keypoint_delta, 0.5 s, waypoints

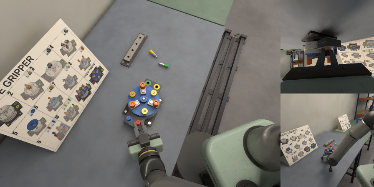R -1 604 127, -23 47 85, -96 2 -28, 16. Base. Camera 686, 1 92 39, 100 -1 0

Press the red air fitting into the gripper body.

R498506505487509491518508500 B500500500
